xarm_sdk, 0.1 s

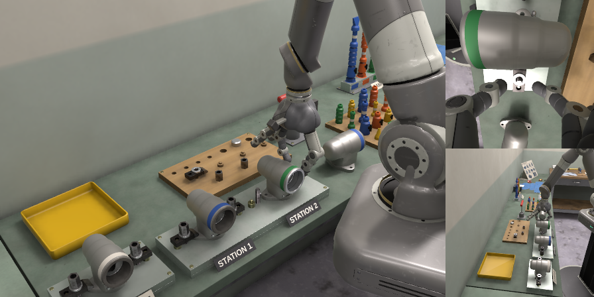R 365 -256 911, 0 0 -100, 92 -40 0, 40, tips 0 -33 175, 30 125 157, 0 31 178, -30 122 159. Camera 28 748 1567, 42 -76 -50, -89 -46 -5
arm.set_servo_cartesian([365.3, -256.3, 910.8, 180.0, 0.0, 66.4])
arm.set_gripper_position(223)
arm.move_thumb(0.0, -32.6, 175.4)
arm.move_index(30.3, 124.8, 156.9)
arm.move_middle(0.0, 30.6, 177.9)
arm.move_ring(-30.3, 122.0, 159.4)

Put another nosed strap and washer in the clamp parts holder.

arm.set_servo_cartesian([365.3, -256.3, 891.7, 180.0, 0.0, 66.4])
arm.set_gripper_position(222)
arm.move_thumb(0.0, -32.4, 175.5)
arm.move_index(30.3, 125.0, 157.2)
arm.move_middle(0.0, 30.2, 177.9)
arm.move_ring(-30.3, 126.0, 155.5)
